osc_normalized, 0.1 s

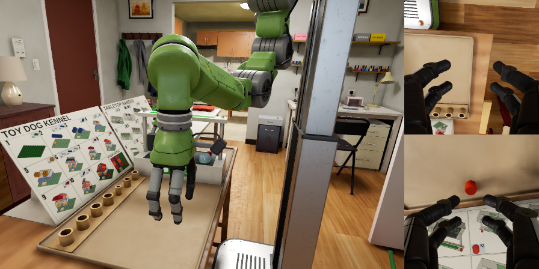R 573 -144 60, 25 -4 -97, 14 99 0, 32, tips 18 -24 146, 18 24 146, -18 24 147, -18 -24 147. L 223 559 197, 0 0 -100, -4 100 0, 60, tips 18 38 146, 18 -38 146, -18 -38 146, -18 38 146. Base. Camera 87 928 453, 22 -93 -29, -97 -24 3

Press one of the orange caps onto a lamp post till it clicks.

[0.000, -0.004, -0.052, 0.000, 0.000, 0.000, 0.48, 0.000, 0.000, 0.000, 0.000, 0.000, 0.000, 0.000, 0.000, 0.000, 0.000, 0.000, 0.000, 0.000, 0.000, 0.000, 0.000, 0.000, 0.000, 0.04, 0.000, 0.000, 0.000, 0.000, 0.000, 0.000, 0.000, 0.000, 0.000, 0.000, 0.000, 0.000, 0.000, 0.000, 0.000]
